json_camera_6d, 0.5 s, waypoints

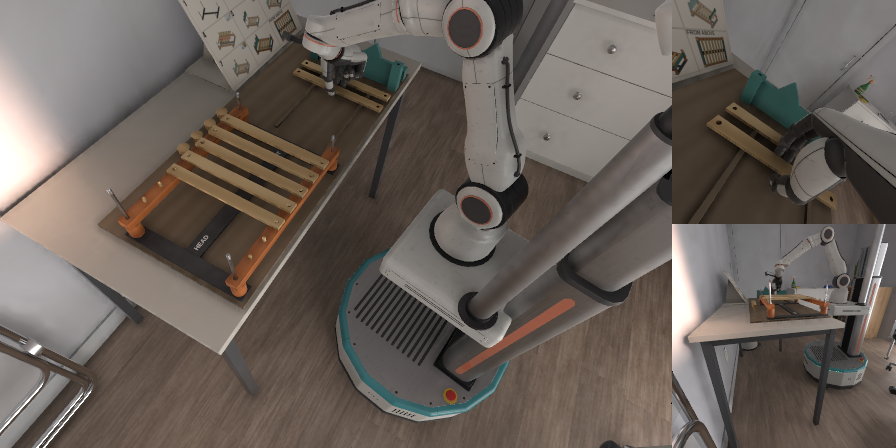R 1 -432 1215, -5 49 87, 48 -75 45, 32, tips 21 40 177, 34 93 178, 9 94 178, -14 57 94, -30 55 84. Base. Camera 1617, 8 -53 -84
{"arm": {"position": [0.001, -0.432, 1.215], "rotation": [-0.873, -0.446, 0.197, 0.484, -0.749, 0.452], "gripper": 0.032, "thumb": [0.021, 0.040, 0.177], "index": [0.034, 0.093, 0.178], "middle": [0.009, 0.094, 0.178], "ring": [-0.014, 0.057, 0.094], "little": [-0.030, 0.055, 0.084]}, "base": [0.000, 0.000, 0.000]}

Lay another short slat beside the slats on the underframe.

{"arm": {"position": [0.003, -0.433, 1.226], "rotation": [-0.874, -0.445, 0.198, 0.484, -0.748, 0.454], "gripper": 0.024, "thumb": [0.021, 0.045, 0.177], "index": [0.034, 0.088, 0.178], "middle": [0.009, 0.089, 0.178], "ring": [-0.014, 0.057, 0.093], "little": [-0.030, 0.056, 0.084]}, "base": [0.000, 0.000, 0.000]}
